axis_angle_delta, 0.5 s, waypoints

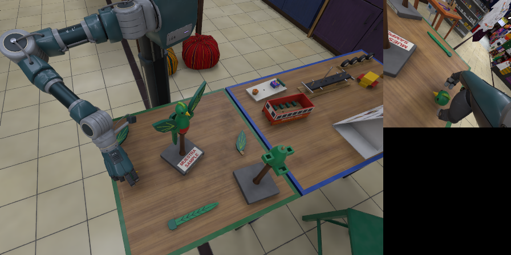R 375 -456 45, -1 -1 -100, 99 -13 -1, 58, tips 15 11 124, 24 83 125, 7 83 125, -10 40 66, -21 39 60. Base. Camera 730 -495 748, -41 40 -81, 67 74 3

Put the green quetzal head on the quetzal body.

position: -0.1 0.0 -1.4; rotation: -0.25 0.47 -0.85 0.1; gripper: 5.8; thumb: 0.0 0.0 0.0; index: 0.0 0.0 0.0; middle: 0.0 0.0 0.0; ring: 0.0 0.0 0.0; little: 0.0 0.0 0.0
base: 0.0 0.0 0.0
